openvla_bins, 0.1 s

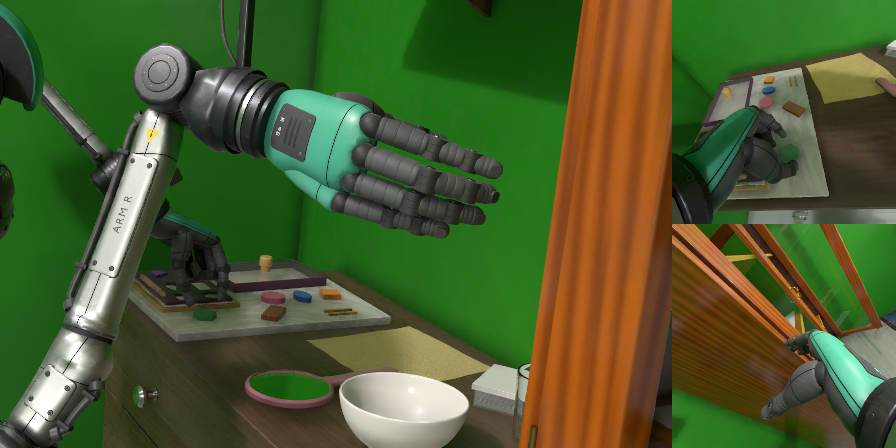R 87 -48 798, 94 22 26, 20 27 -94, 96, tips 15 -12 123, 21 106 124, 4 106 125, -13 107 122, -28 104 102. L -194 104 1630, 20 98 -8, -70 9 -71, 26, tips 15 -18 124, 15 -75 125, 6 -43 75, -10 -40 66, -22 -39 59. Base. Camera 1312, 10 -97 -22

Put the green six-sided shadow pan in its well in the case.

128 128 128 128 128 128 255 128 128 128 128 128 128 128 128 128 128 128 128 128 128 128 127 130 128 128 128 128 68 128 128 128 128 128 128 128 128 128 128 128 128 128 128 128 128 128 128
